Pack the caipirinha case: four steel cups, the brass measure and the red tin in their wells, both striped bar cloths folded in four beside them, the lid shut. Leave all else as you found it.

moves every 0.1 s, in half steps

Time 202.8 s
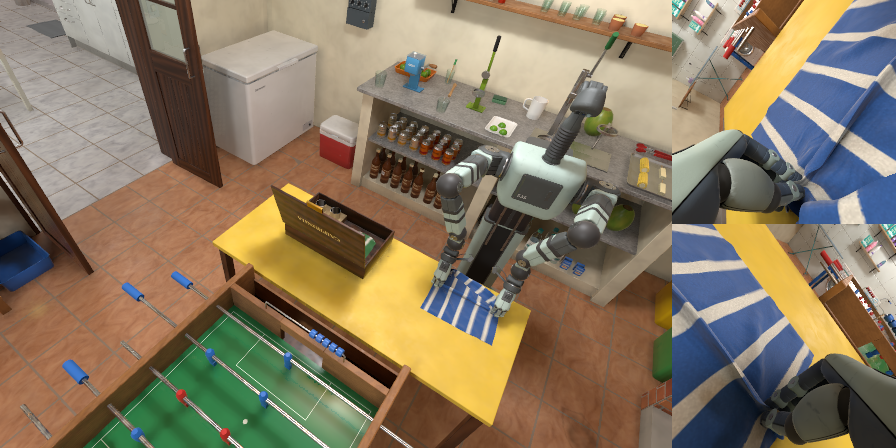C545 R637813483500600500449500414000t513531605i518541605m503542606r489539603e621702512 L688814453500600501551499586000t512465605i518456606m502456605r489462602e722702460

R502452500i498491496m501494497 L502450502
R504430501i498490496 L501430504
R504420499500500502500 L502420502498500500500
R498420489 L495418495
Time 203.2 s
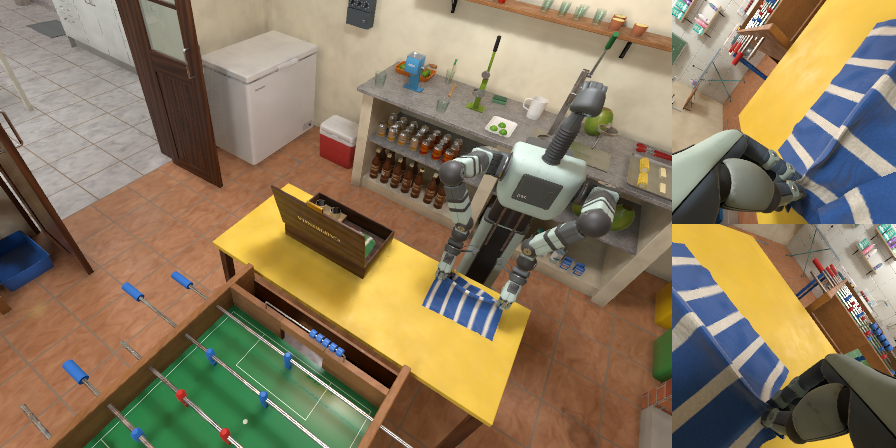C545 R637798483500600500449500414000t513531605i516542605m504542606r489539603e620690515 L687798453500600500551500586000t512465605i517456606m502456605r489462602e724689461

R492422480t502519493 L487422483
R482430468e500442531 L480430467
R474436456e497454532 L474438458
R470442449 L467442452
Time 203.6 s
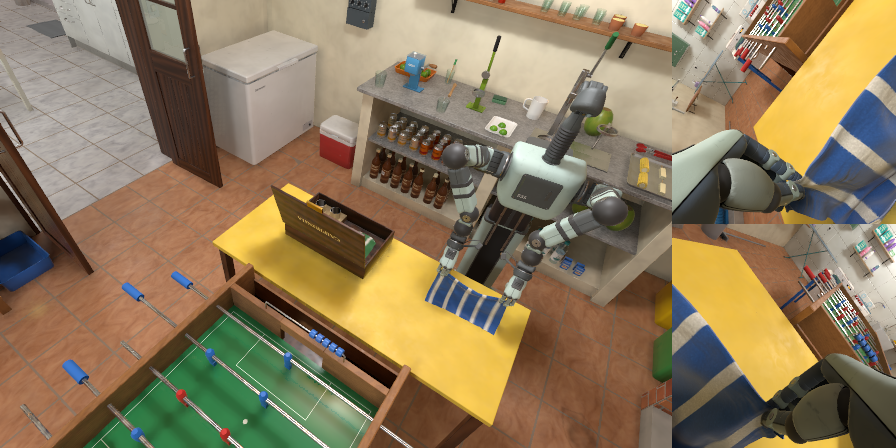C545 R632783474500600500449500414000t513531605i516542605m504542606r489539603e621676522 L681783445500600500551500586000t512465605i517456606m502456605r489462602e729677462

R468444448 L467444450
R469446451 L469448451
R473450454 L471450453
R479460463 L477460463
